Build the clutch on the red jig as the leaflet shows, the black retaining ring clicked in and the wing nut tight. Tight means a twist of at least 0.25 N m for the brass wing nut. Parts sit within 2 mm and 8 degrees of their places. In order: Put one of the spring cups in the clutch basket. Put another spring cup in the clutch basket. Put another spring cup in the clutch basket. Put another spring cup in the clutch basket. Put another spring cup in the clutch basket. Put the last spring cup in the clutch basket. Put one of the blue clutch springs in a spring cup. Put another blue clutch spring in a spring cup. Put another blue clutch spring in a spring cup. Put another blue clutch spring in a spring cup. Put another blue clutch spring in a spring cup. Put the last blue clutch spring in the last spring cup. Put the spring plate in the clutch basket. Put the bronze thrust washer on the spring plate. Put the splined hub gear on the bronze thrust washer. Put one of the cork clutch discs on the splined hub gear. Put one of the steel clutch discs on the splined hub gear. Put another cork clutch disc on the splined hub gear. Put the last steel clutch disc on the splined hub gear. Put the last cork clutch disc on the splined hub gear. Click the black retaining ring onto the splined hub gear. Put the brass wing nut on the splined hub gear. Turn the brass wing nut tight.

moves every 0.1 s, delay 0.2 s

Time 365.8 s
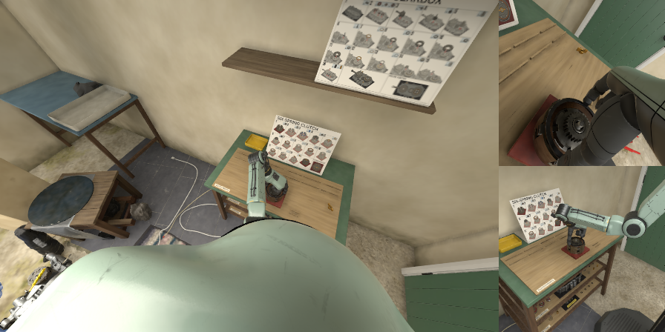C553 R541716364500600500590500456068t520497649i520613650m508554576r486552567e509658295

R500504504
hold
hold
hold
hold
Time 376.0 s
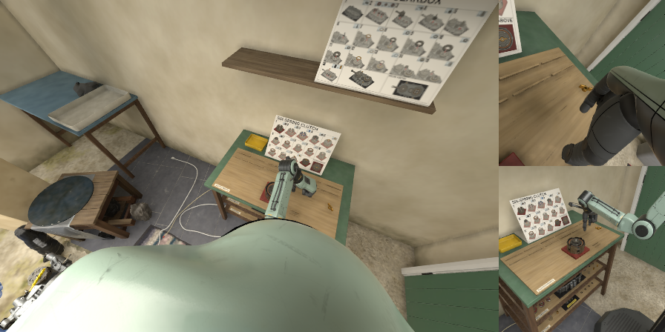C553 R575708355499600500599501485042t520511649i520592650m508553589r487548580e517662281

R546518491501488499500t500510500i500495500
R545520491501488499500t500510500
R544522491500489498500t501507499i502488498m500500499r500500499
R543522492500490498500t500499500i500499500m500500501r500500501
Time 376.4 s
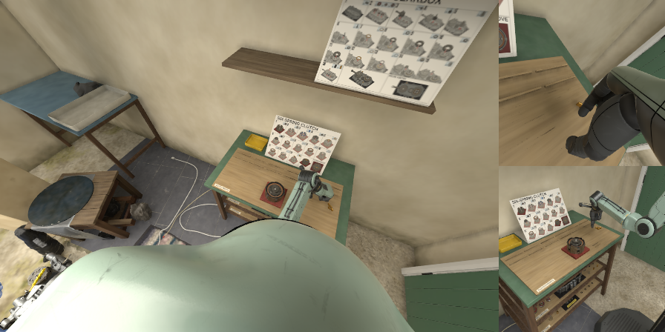C553 R596713350499600500600501505023t519525649i520583650m508553589r487548580e523663277

R539522493501491499500t500501500m500500501r500500501
R533521494501493499500
R526517496501495499500t500503500
R519514498500497499500r500500499
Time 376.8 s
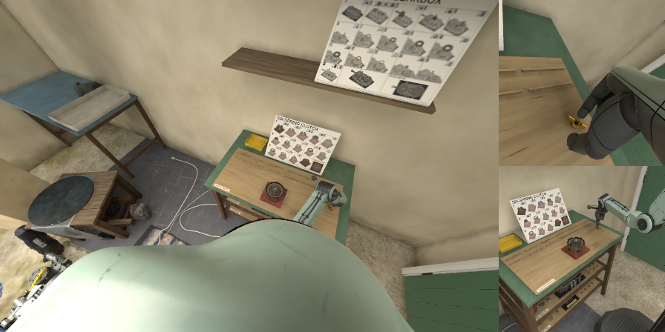C553 R614721345499600500598501521017t520529649i521578650m508553590r487548580e529662277

R510510500
hold
hold
R501503503500500500500
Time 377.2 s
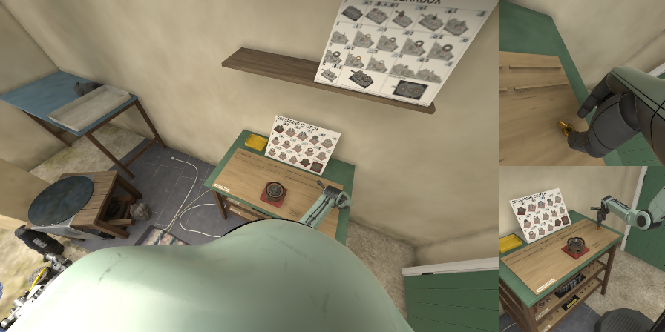C553 R622726343500600500597500526015t520532649i520580650m508553590r487548580e534660278

hold
R501505503
R501510502500499500500
R501515502500498500500
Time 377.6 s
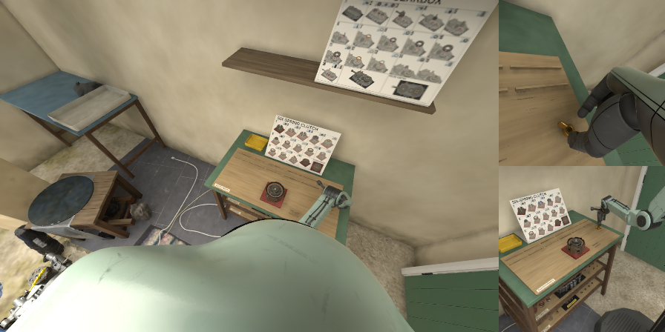C553 R622726343500600500596500526015t520532649i520580650m508553590r487548579e534660278

R501518502500498500500
R501517503
R501514503
R501511502
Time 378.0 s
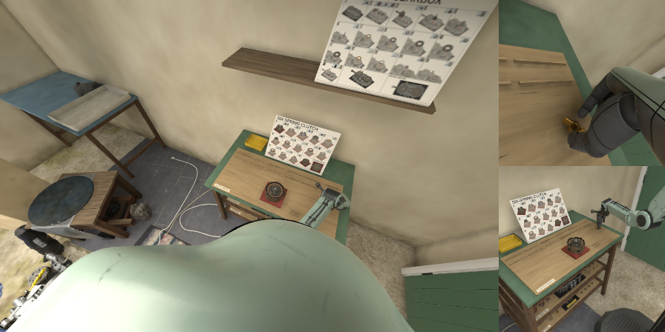C553 R622731343500600500596500529015t520532649i520580650m508553590r487548579e534660278

hold
hold
hold
hold
R502504503
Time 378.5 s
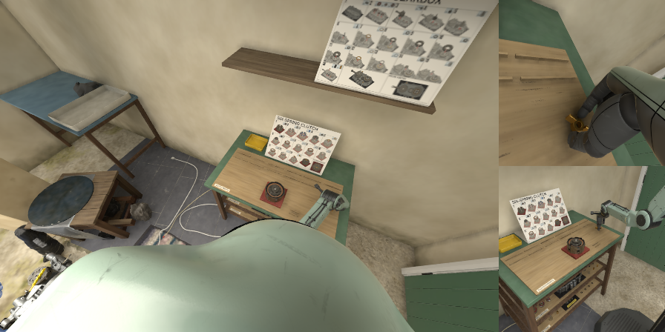C553 R622734343500600500596500529015t520532649i520580650m508553590r487548579e535660278

R503504502
hold
hold
hold
hold
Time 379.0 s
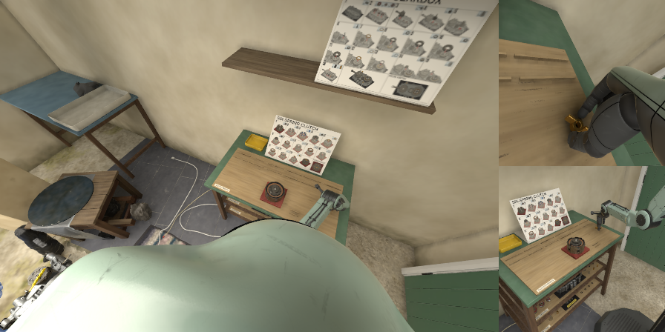C553 R623734343500600500596500529015t520532649i520580650m508553590r487548579e535660278

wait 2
Ri500499500
Rt500503500i501496500
Rt500507500i501494500
Rt500510500i501494500
Rt499504500i500494500
Rt500500499i500498499
R501505502t500503498i500494498m500500498r500500499
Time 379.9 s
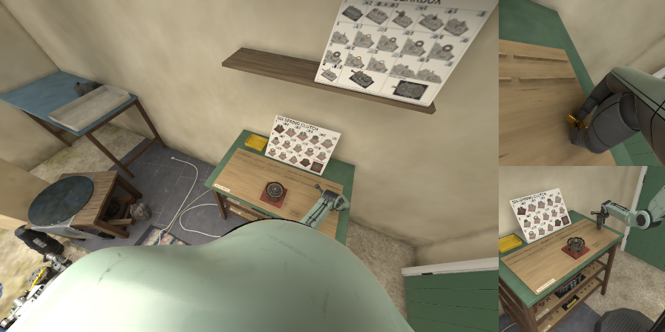C553 R623734343500600500596500529006t520538649i521575651m508553590r487548579e535660278

Rt501508497i501491497m500499496r500500496
Rt501510497i501490497
Rt501510498m500500496r500500496
Rm500500496r500500497
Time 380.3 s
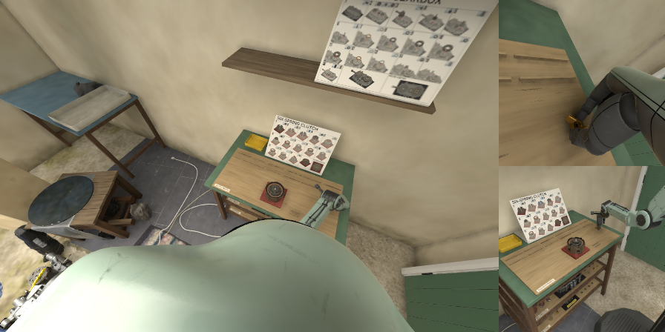C553 R623734343500600500596500529005t519538648i521573650m508552587r487548577e535660278

Rm500500496r500500497
Rm500500496r500501497
hold
R500501503m500500496r500501497
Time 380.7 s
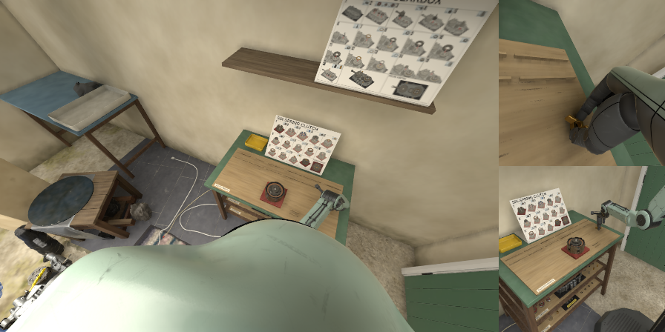C553 R623734343500600500596500529005t519539648i521573650m508552583r487549573e535660278

R497497503
R494492504500499500500m500500497r500501497
R490489505500498500500
R485488507500497500500m500501498r500502498
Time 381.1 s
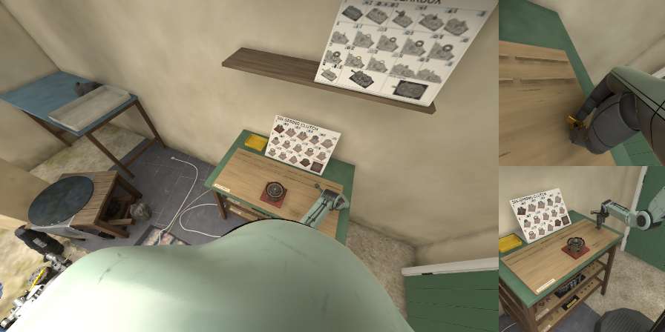C553 R621732343500600500596500529005t519538648i521573650m508552578r487550569e534660278

R479489509500496500500
R473489510499495500500
R468487510499494501500
R464485511500493501500
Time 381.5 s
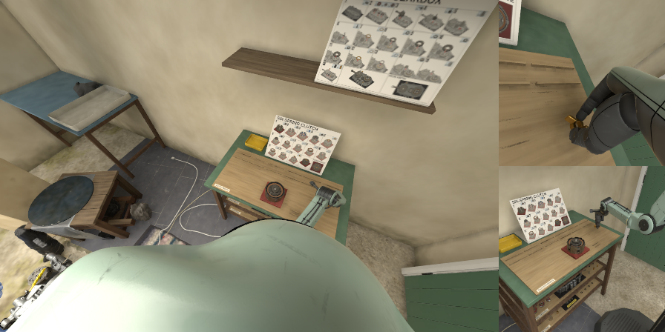C553 R615726345501600501594499534005t519538648i521573650m508553576r486552567e529662275

R461483512500492501500
R459482513500491501500
R457483514500491501500
R455485515499491501500
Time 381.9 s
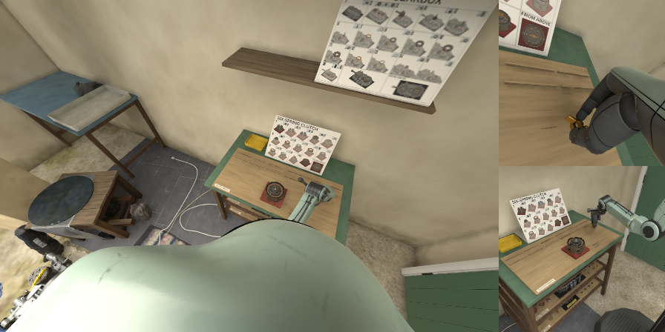C553 R596717349501600500589499545005t519538648i521573650m508553576r486552567e521665270

R454487515499490501500
R454489515500489501500
R453492514500489501500
R453494514500490501500
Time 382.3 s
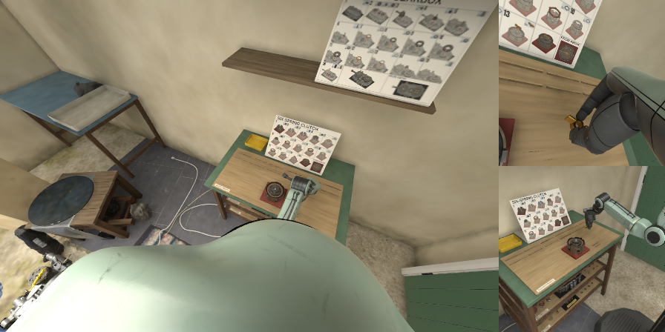C553 R576709355501600500581499558005t519538648i521573650m508553576r486552567e515666266

R453497515500491501500
R455500515500491501500
R460502513500492501500
R468503511500494501500
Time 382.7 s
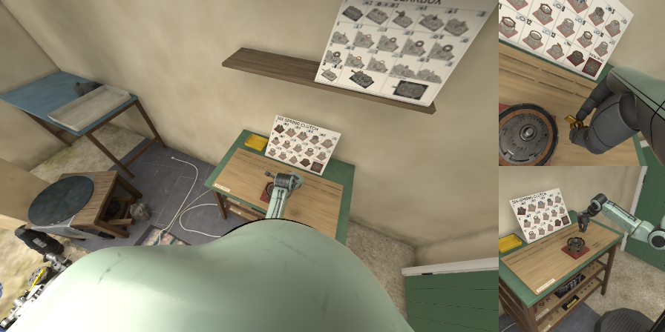C553 R557706360501600500573499568005t519538648i521573650m508553576r486552567e511667263

R476504509500496501500
R485504506500497501500
R494504504
hold
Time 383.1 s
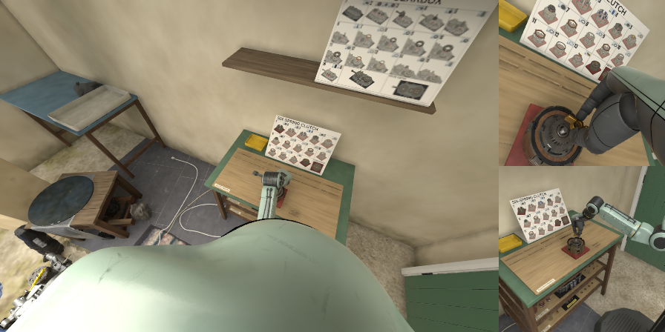C553 R541705364501600500566499575005t519538648i521573650m508553576r486552567e509667262

hold
R500504502
R499509503
R499514503
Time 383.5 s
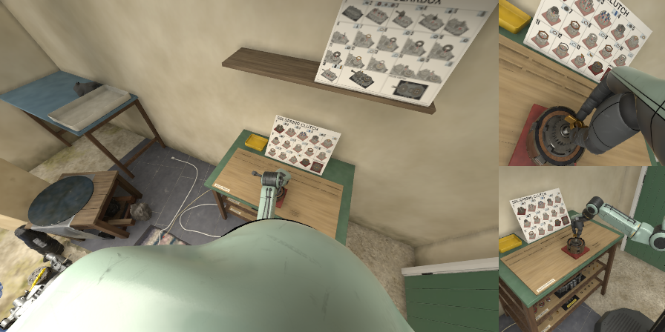C553 R541706364500600501565499576005t519538648i521573650m508553576r486552567e509667262

R499514502
R500511502
R500509502
R500508502
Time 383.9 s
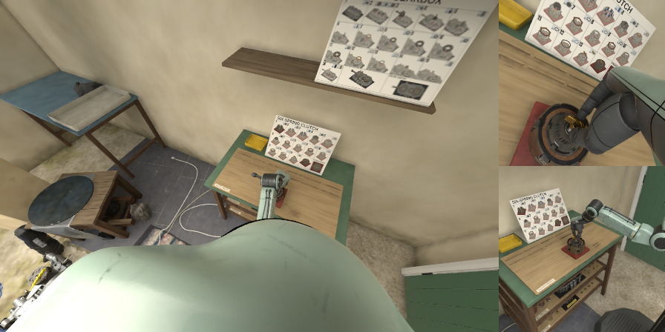C553 R540710364500600500565500576005t519538648i521573650m508553576r486552567e509667261

R500507502
R500505502499502500500
R500505502499513500500
R500505502500525500500
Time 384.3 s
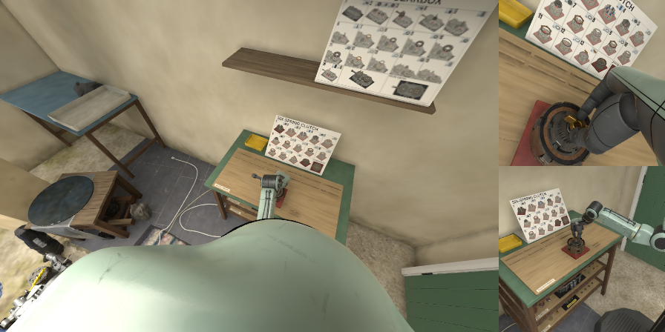C553 R541711364500600500565499576005t520538648i521573650m508553576r486552567e509667261

R500505502500530500500
R500505502499533500500
R500505502499536500500
R500505502499539500500t503509498i501492498m500501500
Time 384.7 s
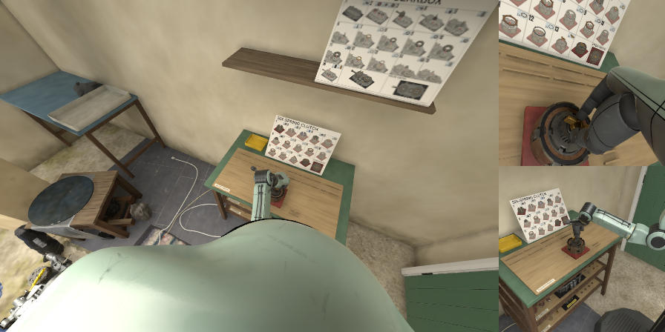C553 R541711364500600501589500546005t518538648i521573650m508553576r486552567e509666266

R500505503499542500500
R500505503499533500500
R500504503498516500500
hold
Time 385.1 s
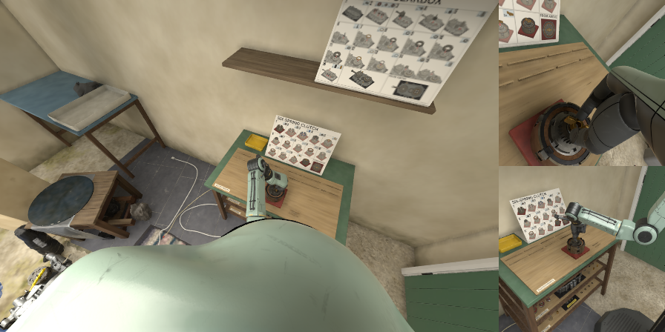C553 R541711364500600501599500489006t518538648i521572650m508554576r486552567e508663282

hold
hold
Rt502505499i501496499
R499503503t499500500i500501500
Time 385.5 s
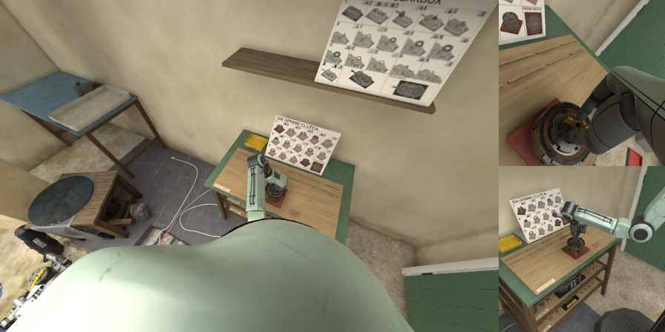C553 R541711364500600500598500481006t519538649i521572650m508554576r486552567e508661287

Rt500499500
R499503503
R498503503t500499500i500501500
R497502504t500499500
R497502504t500495500i499505500m500500501r500500501
R496501504t500492500i498509499m500501504r500498505
